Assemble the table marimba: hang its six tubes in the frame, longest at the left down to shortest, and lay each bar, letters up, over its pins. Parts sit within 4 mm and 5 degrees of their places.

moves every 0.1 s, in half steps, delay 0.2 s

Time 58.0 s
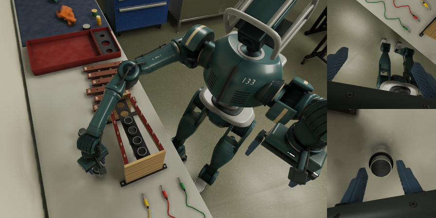C553 R453737343500600500437500422050e481658410 L581630307500600501423500564110e650597324

hold
R500500500500500500475
hold
hold
hold
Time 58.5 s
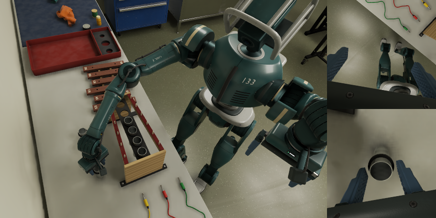C553 R454739343500600500437500422046e482660409 L581630307500600501423500564110e650597324

hold
hold
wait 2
R500478500
R500454500
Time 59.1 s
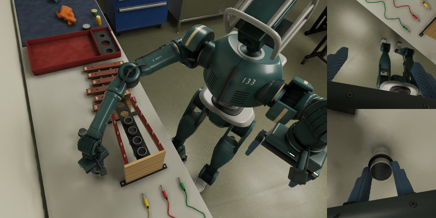C553 R454739343500600500437500422035e482660409 L581630307500600501423500564110e650597324

R501426503
R501410506e484442520
R503402509e486438524
R507404515e486444527
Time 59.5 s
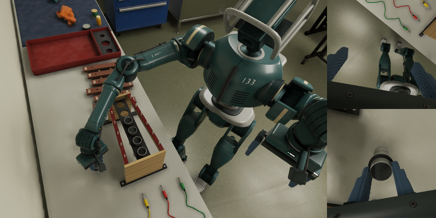C553 R454727344500600500437500422035e479654412 L581630307500600501423500564110e650597324

R508404520e487446533
R511404527e489444541
R516408537
R519414547
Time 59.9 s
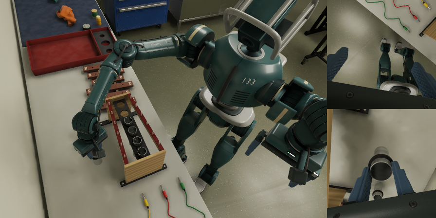C553 R455705348499600500437500422035e476641418 L581630307500600501423500564110e650597324

R523426559
R527438570
R532450580
R533462586
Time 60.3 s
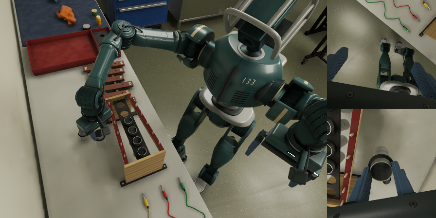C553 R459687359499600500437499422035e473630432 L581630307500600501423500564110e650597324

R533476590
R534486591e500500592
R538492594e504506593
R538500594e507518592
